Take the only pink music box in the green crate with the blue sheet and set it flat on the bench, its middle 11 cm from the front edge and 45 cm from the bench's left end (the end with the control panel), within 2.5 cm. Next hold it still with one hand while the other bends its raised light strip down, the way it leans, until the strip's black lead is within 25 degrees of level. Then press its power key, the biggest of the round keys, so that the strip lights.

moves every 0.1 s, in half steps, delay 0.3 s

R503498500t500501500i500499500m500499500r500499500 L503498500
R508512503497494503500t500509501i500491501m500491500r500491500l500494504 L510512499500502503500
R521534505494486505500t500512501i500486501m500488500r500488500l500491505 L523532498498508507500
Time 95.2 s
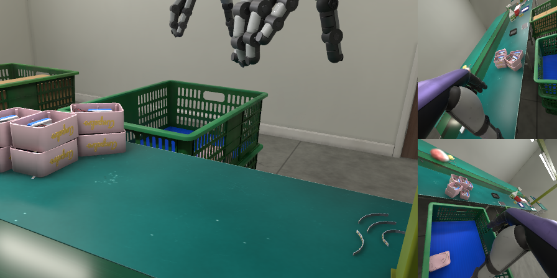C519 R496517585500600499406500467168t526481716i537682718m507683719r478684713l451681680e621367621 L536517427500600500594500534168t526519716i537318718m507317719r478316713l451319680e606451324

R534556507490482507500t500515501i500486500m500488500r500488500l500493504 L535554500498512513500
R537566507487478509500t500512500i500489500m500488500r500488500e501616608 L544566500497516514500
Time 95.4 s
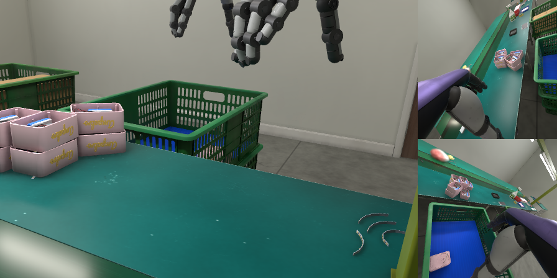C519 R496518585500600499406499465168t526485717i537679719m507681719r478681713l451679681e621368624 L536518427499600500594501533168t526519716i537318718m507317719r478316713l451319680e606451323

R537568504486476508500t500506500i500495500m500495500r500495500l501492504e503626603 L547572495497516514500
R535564506487478507500t500503500i500497500m500495500r500495500l500495502e498620583 L543568496498514513500
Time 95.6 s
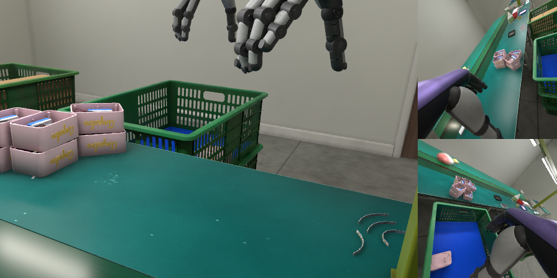C519 R499524586497600496409496459149t526494718i537668719m507672719r478672713l451673684e624377634 L539523427494600499596506528168t526519716i537318718m507317719r478316713l451319680e607455320

R532560506488480505500i500499500m500497500r500497500l500495502e493608563 L540566496498514510500
R532560506490478504500e487602550 L540566496498514507500
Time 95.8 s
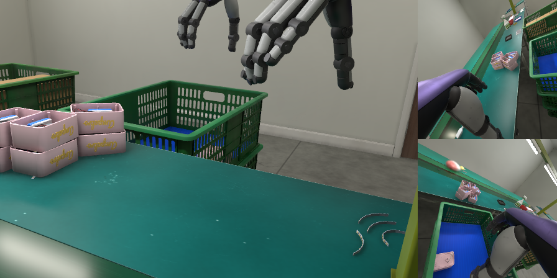C519 R503532585493599490414489450137t526501718i537663719m507665719r478666713l451670686e629391647 L543531426488599498597513522168t526519716i537318718m507317719r478316713l451319680e609459316

R534568504490476504500r500499500e477596537 L541566495497514508500
R533574500491474502500e461586525 L538564494498512510500e524544470
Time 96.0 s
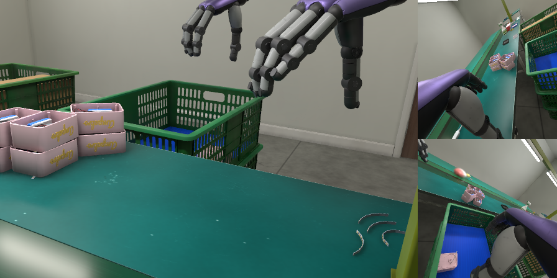C519 R506538585490598485419484444135t526501718i537662719m507664719r478664713l451666687e633404656 L547538426482598498597518516168t526519716i537318718m507317719r478316713l451319680e611464313

R526580484497470500500 L534556496498510507500e521538475
R511578471504470496500 L526542495498508504500e519528477
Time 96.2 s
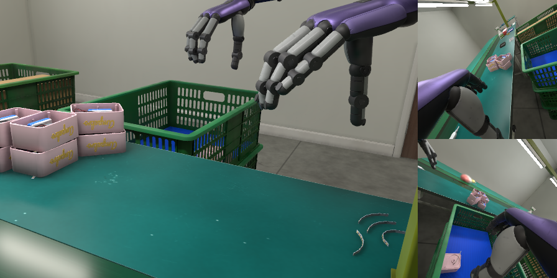C519 R509545585489597480425479438134t526502718i537662719m507663719r478663713l451665688e636416662 L551545425477597498597523510168t526519716i537318718m507317719r478316713l451319680e613468310

R502568460512474492500e400560489 L514524498500504500500
R493552457516478491500e413570491
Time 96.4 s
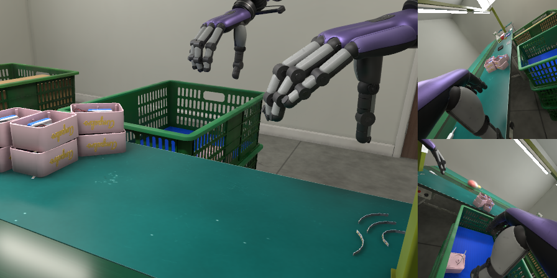C519 R511553583489597476433475430134t526502718i537662719m507662719r478663713l451665688e633425665 L554551425472596498596528506168t526519716i537318718m507317719r478316713l451319680e615472308

R489542456516482494500e427586494
R488540457516484496500e435602495
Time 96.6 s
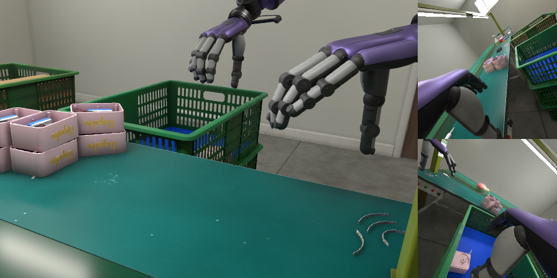C519 R511562578495598479441480422134t526502718i537662719m507662719r478663713l451665688e625431664 L555554424470596499595530504168t526519716i537318718m507317719r478316713l451319680e616474307

R486542456513484499500
R485552460510488502500
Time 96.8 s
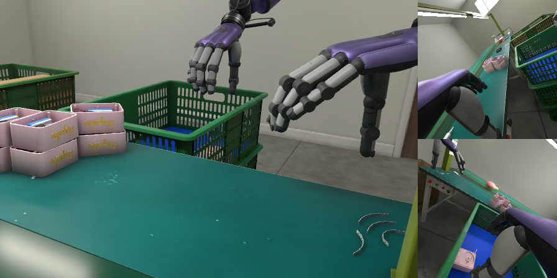C519 R510567574502599485447488416134t526502718i537662719m507662719r478663713l451665688e617438663 L556554424471596499596529504168t526519716i537318718m507317719r478316713l451319680e616474307

R489566464507490502500
R494578470506492503500 L503498503
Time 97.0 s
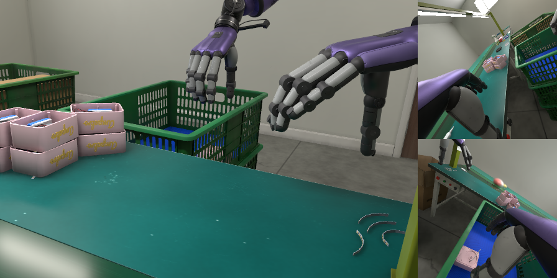C519 R508574568507600493454497411134t526502718i537662719m507662719r478663713l451665688e612449663 L555554424472596499596528504168t526519716i537318718m507317719r478316713l451319680e616474307

R499584482503496506500
R503576489 L503498500
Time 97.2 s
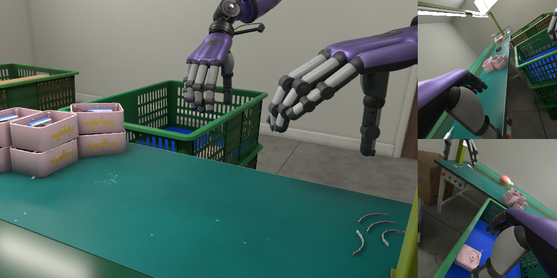C519 R508580566509600496457500410134t526502718i537662719m507662719r478663713l451665688e608464662 L556554424472596499596528504168t526519716i537318718m507317719r478316713l451319680e616474307

R506562495
R506540497
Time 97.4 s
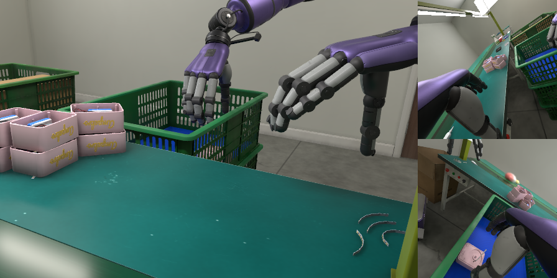C519 R507592564509600498459502409134t526502718i537662719m507662719r478663713l451665688e606475660 L555555424472596499596528504168t526519716i537318718m507317719r478316713l451319680e616474307

R504518499
hold
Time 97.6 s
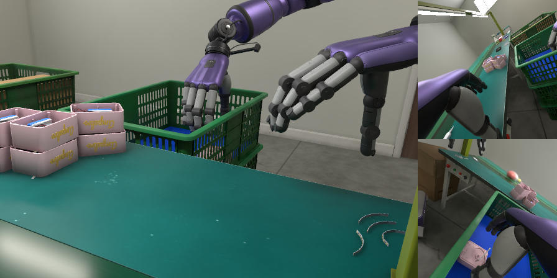C519 R507597563508600497459501409134t526502718i537662719m507662719r478663713l451665688e606479659 L556554424472596499596528504168t526519716i537318718m507317719r478316713l451319680e616474307

hold
hold
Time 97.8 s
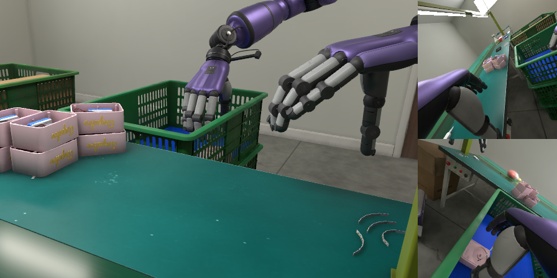C519 R507600563507600497459500409134t526502718i537662719m507662719r478663713l451665688e606480659 L556554424472596499596528504168t526519716i537318718m507317719r478316713l451319680e616474307

hold
R503498503
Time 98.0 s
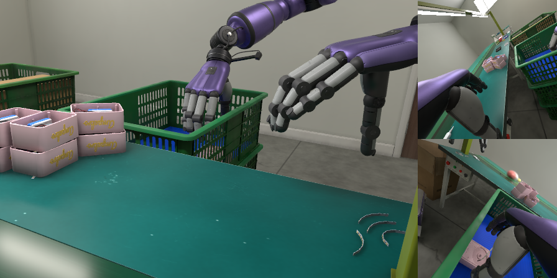C519 R508599563507600497459500409134t526502718i537662719m507662719r478663713l451665688e606480659 L556554424472596499596528504168t526519716i537318718m507317719r478316713l451319680e616474307

R504496504 L504498502
hold
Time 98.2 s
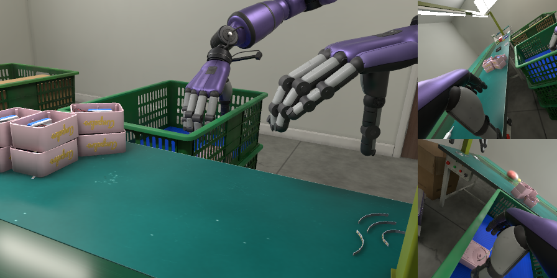C519 R507600563506600497459500409134t526502718i537662719m507662719r478663713l451665688e606480660 L556554424472596499596528504168t526519716i537318718m507317719r478316713l451319680e616474307

hold
L503498503
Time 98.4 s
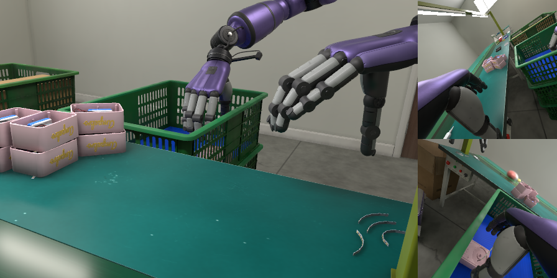C519 R508599563506600497459500409134t526502718i537662719m507662719r478663713l451665688e607479660 L556554424472596499596528504168t526519716i537318718m507317719r478316713l451319680e616474307

hold
R504500502t500503500i500497500m500497500r500497500l501488503
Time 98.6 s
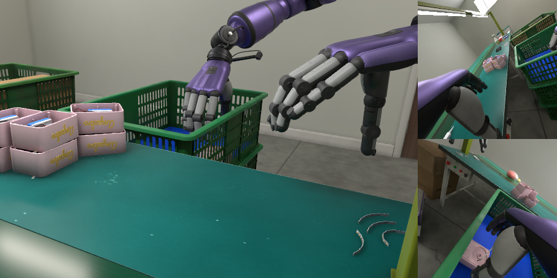C519 R508599563506600497459500409134t526502718i537662719m507662719r478663713l451665688e607479660 L556554424472596499596528504168t526519716i537318718m507317719r478316713l451319680e616474307

R504520502t500512500i500488500m500488500r500488500l501479503
R506544503t500512500i500488500m500488500r500488500l500481502
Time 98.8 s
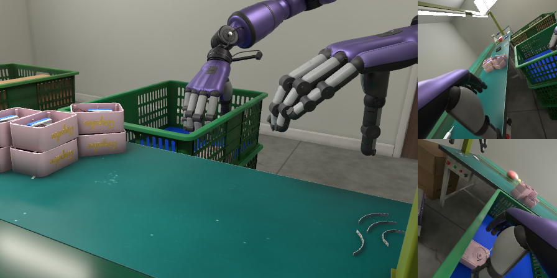C519 R508599563506600497459500409134t526502718i537662719m507662719r478663713l451665688e607479660 L556554424472596499596528504168t526519716i537318718m507317719r478316713l451319680e616474308

R508564503t500511500i500488500m500488500r500488500l500487500
R507570502t500510500i500488500m500488500r500488500l500487500
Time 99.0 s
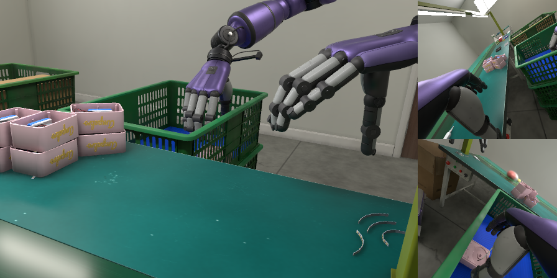C519 R508602563506600497459500409119t527509718i537654719m507655719r478655713l452648691e606480659 L556554424472596499596528504168t526519716i537318718m507317719r478316713l451319680e616474308

R507564499t500510500i500488500m500488500r500488500l500487500
R507556499t500510500i500488500m500488500r500488500l500494500
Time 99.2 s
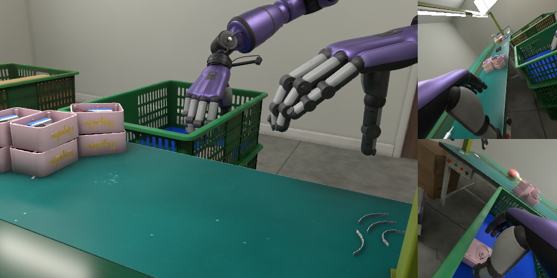C519 R508608563507600497459500409109t527514718i537649719m507650719r478650713l452642691e606485658 L556554425472596499596528504168t526519716i537318718m507317719r478316713l451319680e616474308

R507542502t500510500i500488500m500488500r500488500l500497500
R506530500t500510500i500488500m500488500r500488500
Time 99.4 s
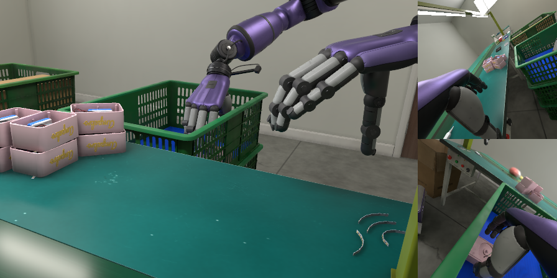C519 R509617563507600497459500409091t527522718i537639719m507640719r478640713l452631691e606491657 L556554424472596499596528504168t526519716i537318718m507317719r478316713l451319680e616474308

R503514500t500510500i500499500m500495500r500495500
Rt500506499i500498499m500500499l500501500
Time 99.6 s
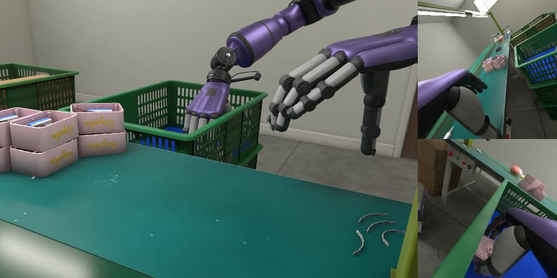C519 R509621563507600497459500409082t527526718i537633719m507634719r478635713l452631691e606495656 L556554425472596499596528504168t526519716i537318718m507317719r478316713l451319680e616474308

Rt501516498i500495499m500499499r500499500l500501500
R504502502500500500500t501523496i500488498m500496498r500497499
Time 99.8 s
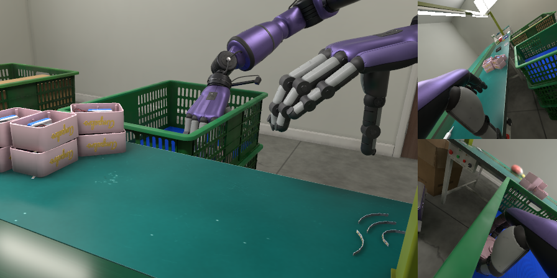C519 R509622563507600497459500409078t527526718i537630720m507630720r478630713l452630691e606496655 L556554424472596499596528504168t526519716i537318718m507317719r478316713l451319680e616474308

Rm500495499
Rt500523497i500486498m500492499l500497500
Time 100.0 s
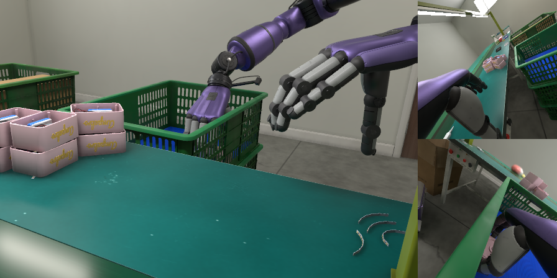C519 R509622563506600497459500409078t527527718i537631719m507632719r478631713l452631691e606496656 L556554424472596499596528504168t526519716i537318718m507317719r478316713l451319680e616474308

Le512526489
Rr500498500 Le519552485
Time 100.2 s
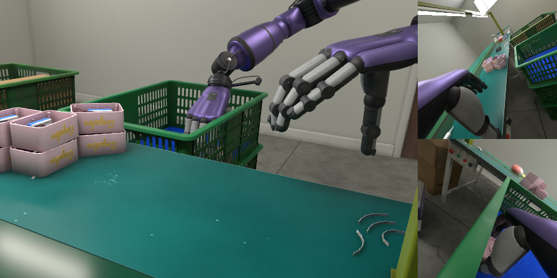C519 R509623563506600497459500409077t527529717i537631719m507632719r478631713l452631691e606496656 L556554424472596499596528504168t526519716i537318718m507317719r478316713l451319680e616474308

Le522564485
Le525566488
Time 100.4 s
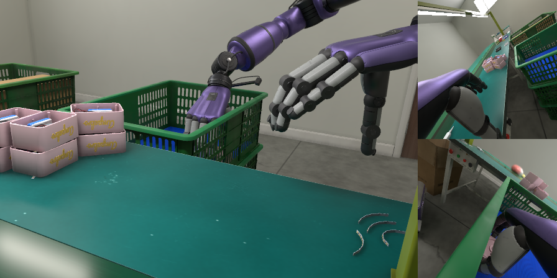C519 R509622563506600497459500409076t527529717i537631719m507631719r478631713l452629691e606496656 L556554425472596499596528504168t526519716i537318718m507317719r478316713l451319680e616476307

Le526566490
Le527566491
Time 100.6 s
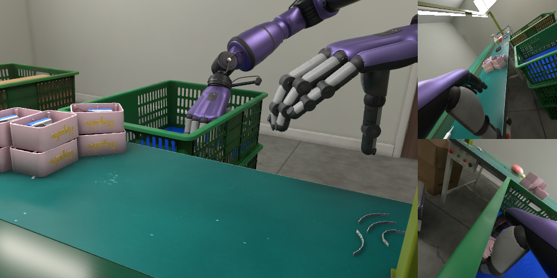C519 R509622563506600497459500409076t527528718i537631719m507631719r478631713l452628691e606496656 L556554425473596499596527504168t526519716i537318718m507317719r478316713l451319680e618482307

Le527568494
Le527566497
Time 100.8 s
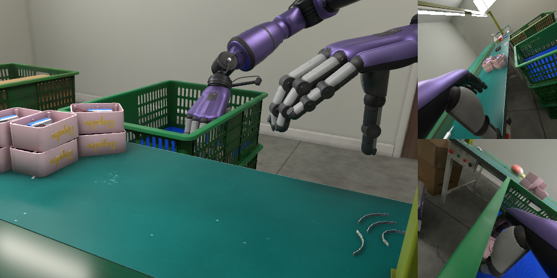C519 R509622563506600497459500409076t527528718i537631719m507631719r478631713l452628691e606496656 L556554425473596499596527504168t526519716i537318718m507317719r478316713l451319680e620488306

Le528564498
Le530564500
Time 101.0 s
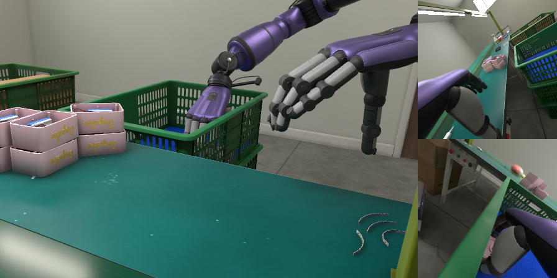C519 R509622563506600497459500409076t527528718i537631719m507631719r478631713l452628691e606496656 L556554424473596499596527504168t526519716i537318718m507317719r478316713l451319680e622495306

Le528562501
Le528562504
